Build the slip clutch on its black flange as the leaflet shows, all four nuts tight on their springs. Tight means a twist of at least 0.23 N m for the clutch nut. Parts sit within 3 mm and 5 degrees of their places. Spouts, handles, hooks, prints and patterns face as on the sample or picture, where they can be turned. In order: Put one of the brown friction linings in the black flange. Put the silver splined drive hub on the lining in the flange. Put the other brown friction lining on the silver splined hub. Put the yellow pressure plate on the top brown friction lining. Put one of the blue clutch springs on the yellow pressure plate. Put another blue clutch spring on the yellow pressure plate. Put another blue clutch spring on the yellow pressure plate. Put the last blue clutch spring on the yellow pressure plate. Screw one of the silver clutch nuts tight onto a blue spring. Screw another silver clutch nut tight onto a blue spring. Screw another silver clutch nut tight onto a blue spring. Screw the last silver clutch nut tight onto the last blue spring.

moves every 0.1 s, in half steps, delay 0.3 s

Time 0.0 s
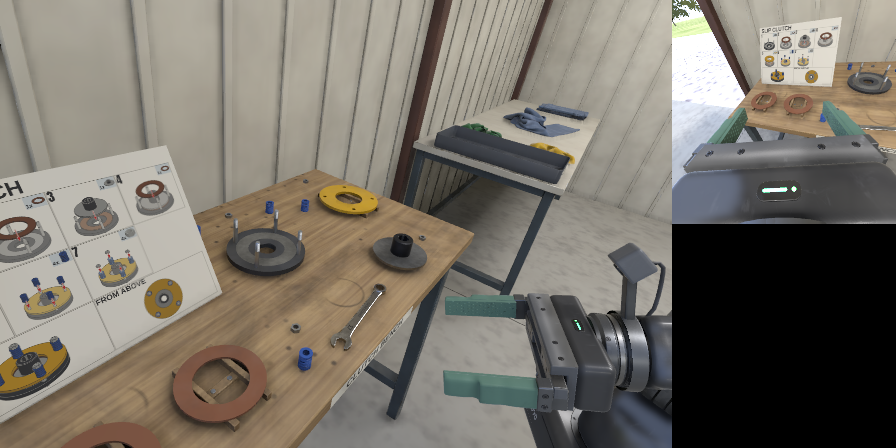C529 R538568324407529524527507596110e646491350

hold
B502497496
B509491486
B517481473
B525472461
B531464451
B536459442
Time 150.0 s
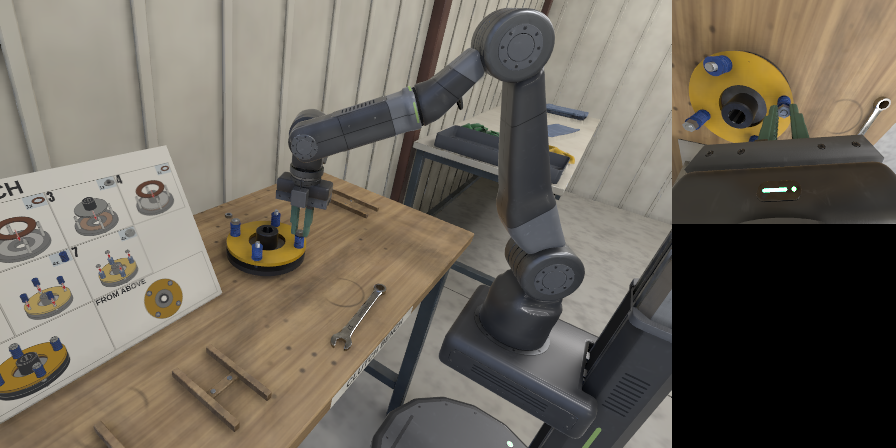C529 R496613440500600500595500467016e570503419

R502500500500614500500
R502500500500614500500
R502500500500614500500
R502500500500616500500
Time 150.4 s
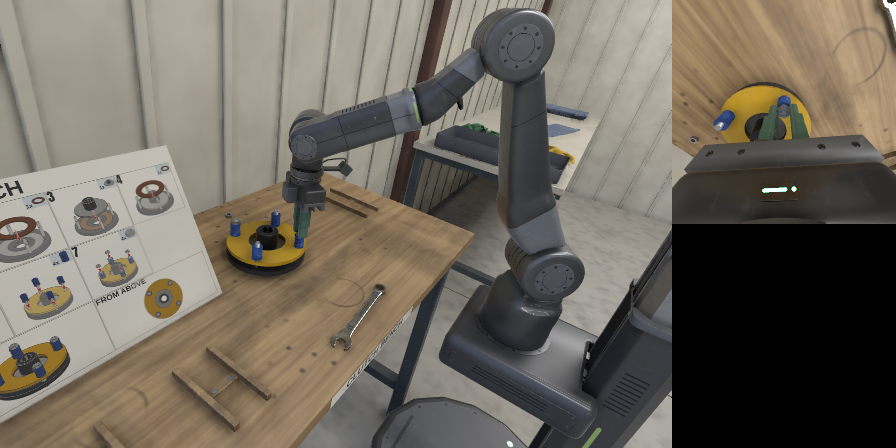C529 R496613440500600500536500407016e570503419

R502500500500616500500
R502500500500614500500
R502500500500614500500
R502500500500614500500
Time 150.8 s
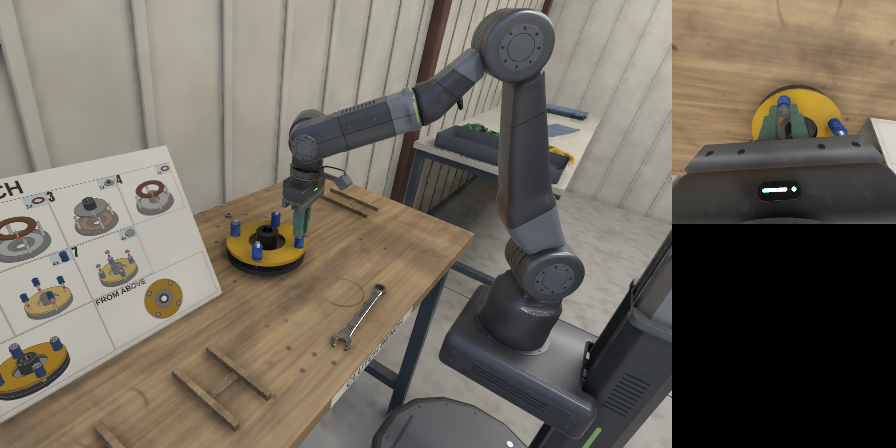C529 R496613440500600500452500412016e570503419

R502500500500614500500
R502500500500614500500
R502500500500614500500
R502500500500616500500
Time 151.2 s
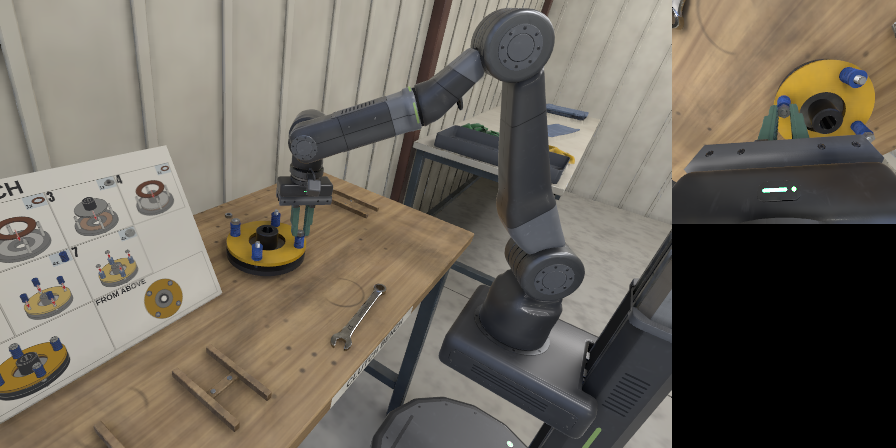C529 R496613440500600500402500481016e570503419

R502500500500616500500
R502498500500614500500
R502498500500606500510
R502498500500566500509
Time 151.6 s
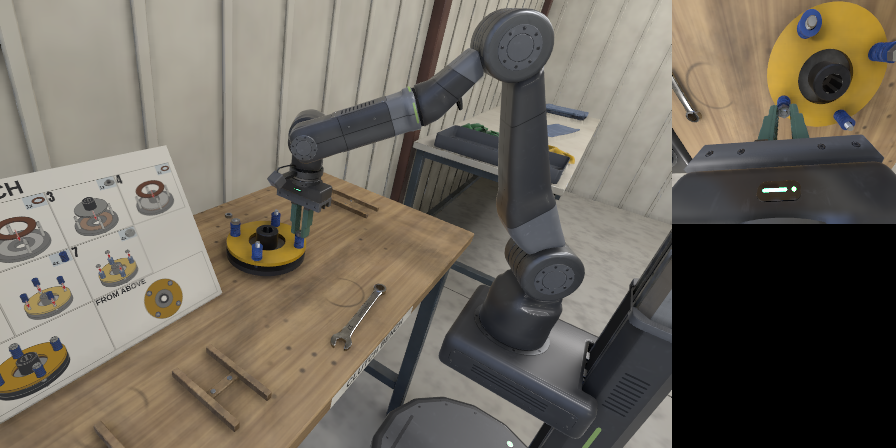C529 R496613440500600500416500554016e570503419

hold
R502498500500504500500
hold
hold
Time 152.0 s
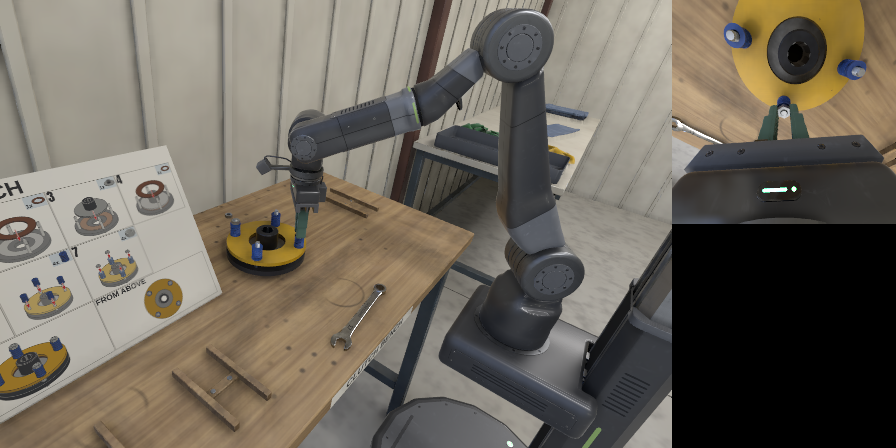C529 R496613440500600500483500598016e570503419

R504500501500490500500
R504500501500452500500
R502498500500412500500
R502498500500394502500
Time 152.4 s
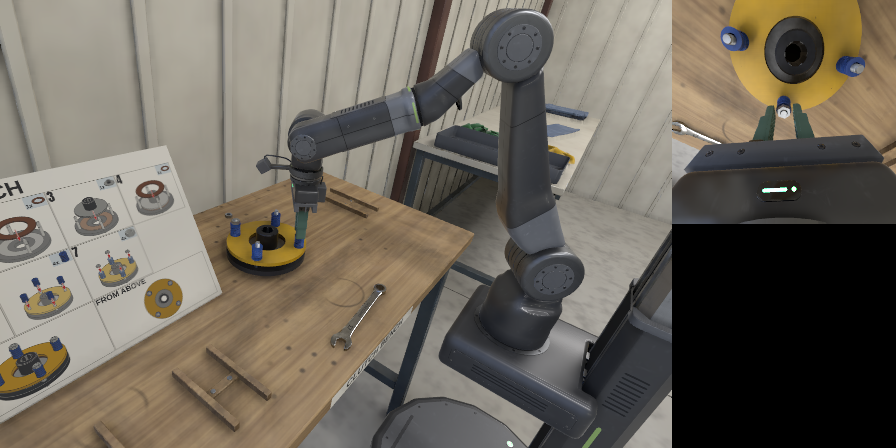C529 R496613440500600500485500599025e570503419

R502498500500392502500
R502498500500390500500
R502498500500390500500
R502498500500390500500
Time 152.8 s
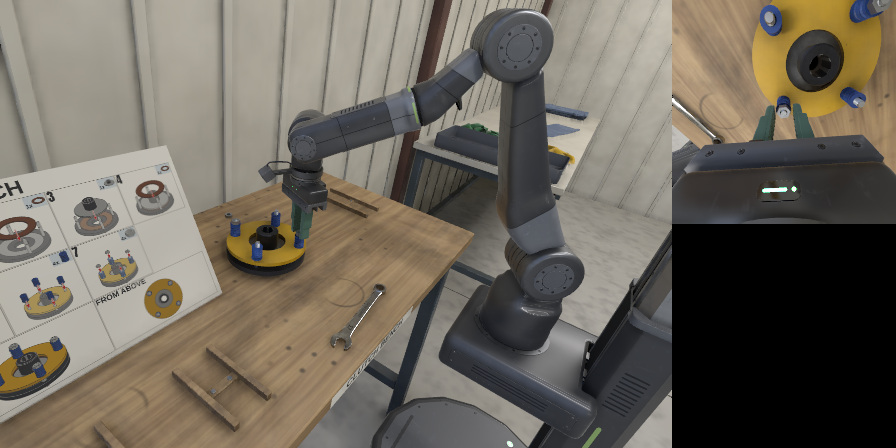C529 R496613440500600500434500575025e570503419

R504498501500390500500
R502498500500390500500
R502498500500390500500
R502500500500390500500
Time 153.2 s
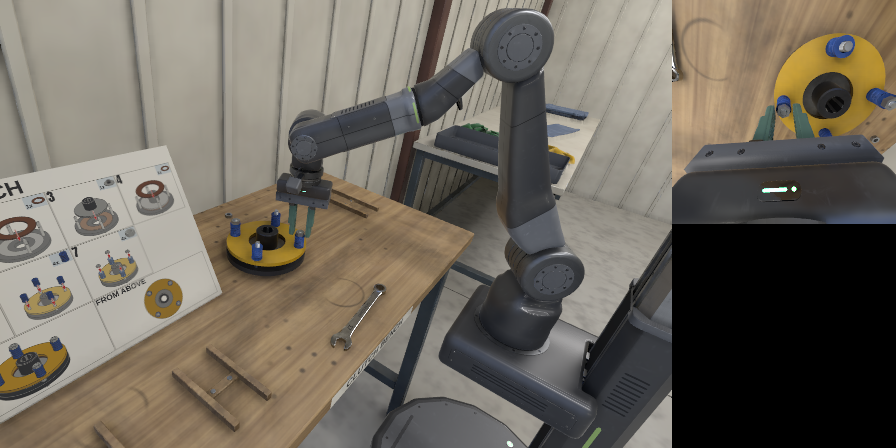C529 R496613440500600500400500502025e570503419

R502500498500390500500
R502498498500390500500
R504498501500390500500
R504498501500392500500
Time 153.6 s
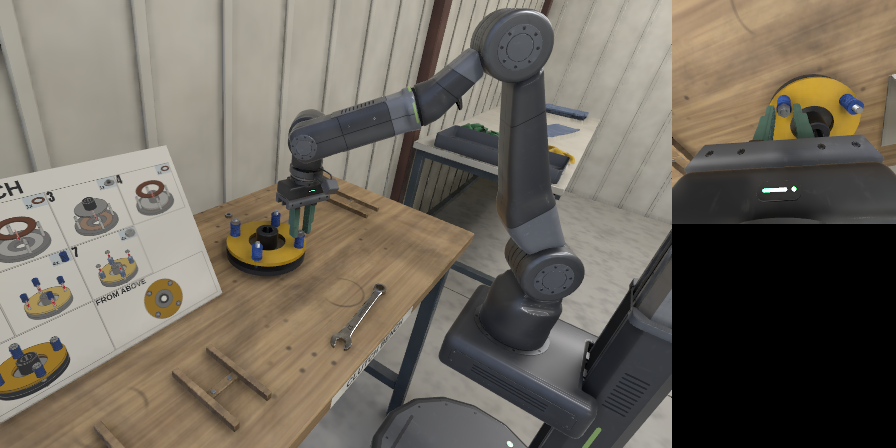C529 R496613440500600500432500427025e570503419

R502498500500392500500
R502498500500390500500
R502500500500390500500
R502498500500390500500
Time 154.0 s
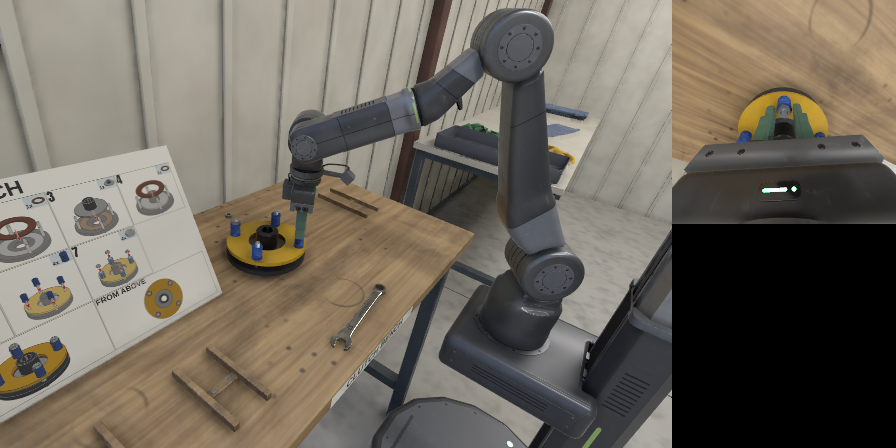C529 R496613440500600500508500400025e570503419

R502498500500398500475
R502498500500436502500
hold
hold
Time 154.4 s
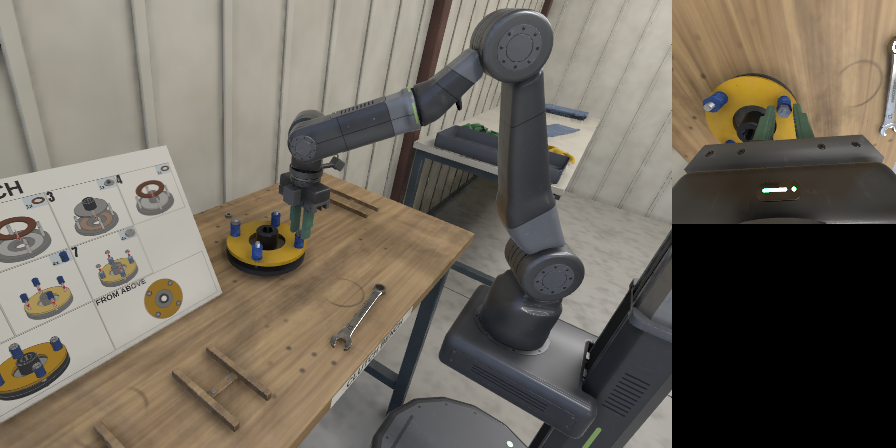C529 R496613440500600500580500440025e570504419

R502498500500500500500
hold
hold
hold
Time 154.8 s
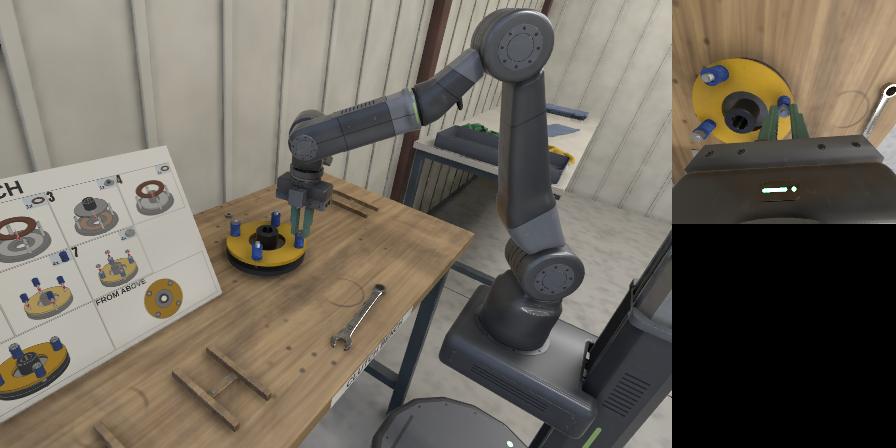C529 R496613440500600500594500465016e570503419

R502498500500544500500
R502498500500588500500
R502498500500602500500
R502498500500602500500
R502498500500604500500
R502498500500604500500
